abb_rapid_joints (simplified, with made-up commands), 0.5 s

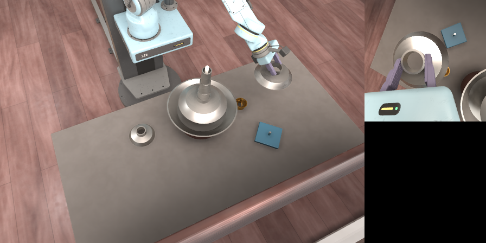R joints -29 35 -1 97 -128 -8 -53, 635 323 222, 56 39 -73, 58 -82 0, 45. Torso joints 449. Base. Camera 1092 -260 991, -45 21 -87, 41 91 1
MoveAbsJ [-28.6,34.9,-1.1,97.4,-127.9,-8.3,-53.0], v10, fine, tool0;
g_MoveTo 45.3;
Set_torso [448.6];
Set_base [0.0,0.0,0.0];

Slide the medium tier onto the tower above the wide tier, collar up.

MoveAbsJ [-30.8,23.0,-12.9,101.5,-133.7,-19.2,-40.0], v300, fine, tool0;
g_MoveTo 32.9;
